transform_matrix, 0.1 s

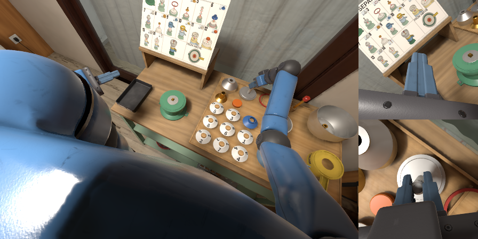R 739 -105 94, 30 29 -91, 70 -71 0, 17. L 323 411 324, 92 -33 -21, -39 -63 -67, 0. Base. Camera 86 28 723, 40 20 -90, 45 -89 0
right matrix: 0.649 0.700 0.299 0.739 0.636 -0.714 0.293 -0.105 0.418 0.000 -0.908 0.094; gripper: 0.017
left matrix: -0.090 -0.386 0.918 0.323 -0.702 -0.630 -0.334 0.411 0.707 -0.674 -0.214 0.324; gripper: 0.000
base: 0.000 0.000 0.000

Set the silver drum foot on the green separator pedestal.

right matrix: 0.649 0.700 0.298 0.739 0.636 -0.714 0.293 -0.105 0.418 0.000 -0.908 0.098; gripper: 0.000
